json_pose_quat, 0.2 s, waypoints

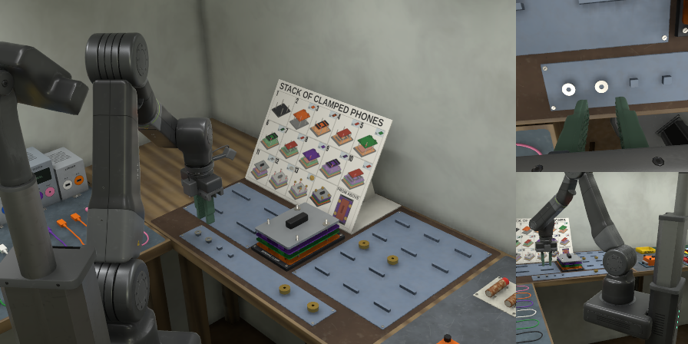R 519 -70 78, 0 0 -100, -66 -75 1, 27. Camera -1004 -496 1038, 87 16 -47, 15 -99 -7
{"arm": {"position": [0.519, -0.070, 0.078], "rotation": [0.003, 0.936, -0.353, 0.000], "gripper": 0.027}}

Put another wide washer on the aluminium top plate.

{"arm": {"position": [0.519, -0.069, 0.059], "rotation": [0.000, 0.937, -0.349, 0.001]}}
